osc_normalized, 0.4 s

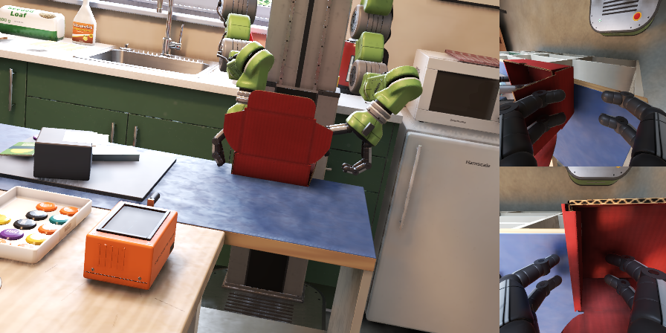R 472 -97 17, 17 0 -99, -3 100 -1, 65, tips 18 -41 142, 18 40 142, -18 41 143, -18 -41 143. L 422 132 49, 9 -52 -85, -3 85 -52, 47, tips 18 32 131, 18 -31 131, -18 -32 131, -18 31 130. Base. Camera 1889 55 452, -95 -8 -29, -13 98 14

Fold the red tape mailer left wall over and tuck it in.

[0.000, 0.000, 0.000, 0.000, 0.000, 0.000, -0.33, 0.000, 0.000, 0.000, 0.000, 0.000, 0.000, 0.000, 0.000, 0.000, 0.000, 0.000, 0.000, 0.086, -0.319, 0.009, 0.039, -0.167, 0.096, 0.24, 0.000, 0.000, 0.000, 0.000, 0.000, 0.000, 0.000, 0.000, 0.000, 0.000, 0.000, 0.000, 0.000, 0.000, 0.000]
